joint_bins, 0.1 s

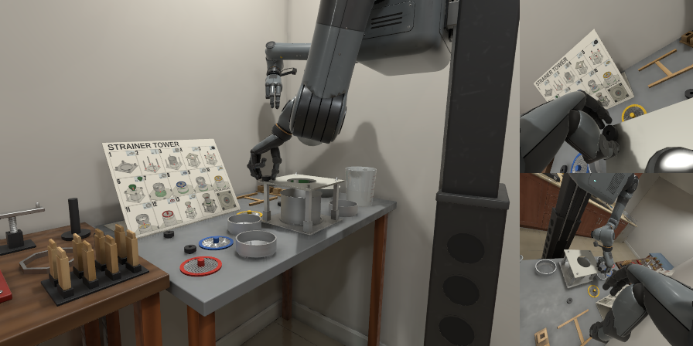R joints 67 58 -53 62 118 -102 -97, 600 -301 404, 0 0 -100, -47 88 0, 63, tips 17 7 124, 27 86 125, 6 86 125, -13 40 67. L joints 7 14 -60 101 -22 -84 76, 432 4 158, -2 2 -100, -98 -22 2, 33, tips 17 -21 124, 26 -70 125, 6 -70 125, -13 -40 67. Torso joints 854. Base. Camera -131 775 312, 60 -79 -15, -80 -60 0

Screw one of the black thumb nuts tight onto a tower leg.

128 128 128 128 128 128 128 167 128 128 128 128 128 128 128 128 128 128 128 128 128 130 128 129 130 131 125 75 128 128 128 128 129 128 128 129 128 128 128 128 128 128 128 128
